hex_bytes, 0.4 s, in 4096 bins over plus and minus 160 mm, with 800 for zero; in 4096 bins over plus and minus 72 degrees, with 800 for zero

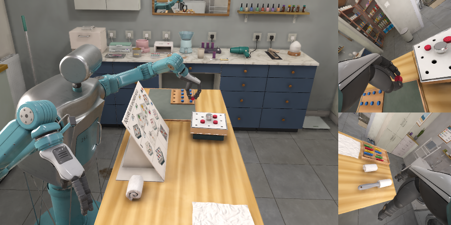R -229 515 573, 0 100 0, 71 0 -71, 96, tips 15 -12 123, 21 106 124, 4 106 125. L 133 617 1454, -1 100 1, -92 0 -38, 16, tips 15 -30 124, 24 -60 125, 6 -60 125. Base. Camera 1588, 0 44 90, 100 -1 0

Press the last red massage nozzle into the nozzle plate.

800800800800800800000800800800800800800800800800C727F081D8007FE905FE28007E67F8800800800800800800800800800
